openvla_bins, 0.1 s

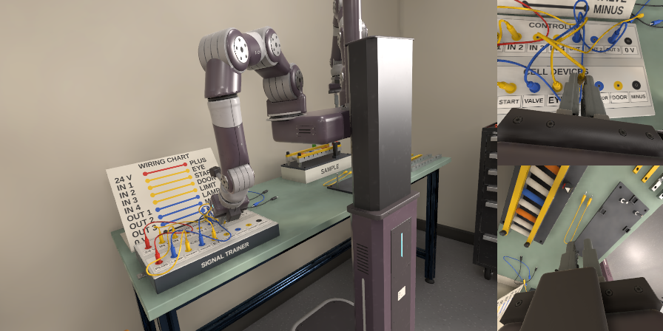R 465 -298 1357, 12 97 22, 98 -7 -19, 13. L -73 156 793, -21 58 79, 90 -19 38, 11. Base. Camera 1240, -12 -97 -22

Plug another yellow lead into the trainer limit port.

128 128 128 128 128 128 35 128 132 129 128 128 128 0 128 128 128
